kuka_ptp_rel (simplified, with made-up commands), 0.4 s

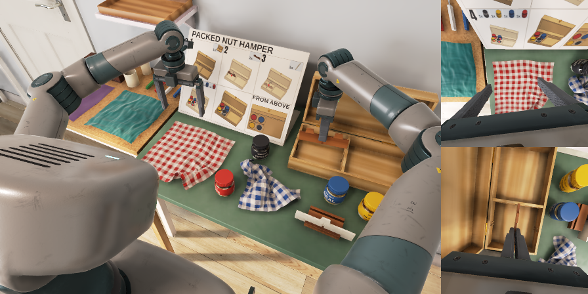R joints 90 29 -90 72 -94 94 -42, 732 -234 880, -1 -9 -100, -100 8 0, 4. L joints 86 36 -75 85 85 -102 49, 683 236 927, 0 0 -100, 0 -100 0, 128. Torso joints 625. Base. Camera 28 -169 1569, 61 26 -75, 33 -94 -5

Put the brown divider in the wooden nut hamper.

R: PTP_REL {A1 -0.99, A2 0.30, A3 -0.02, A4 0.47, A5 -0.54, A6 -1.37, A7 0.26}
R: GRIP(0.0)
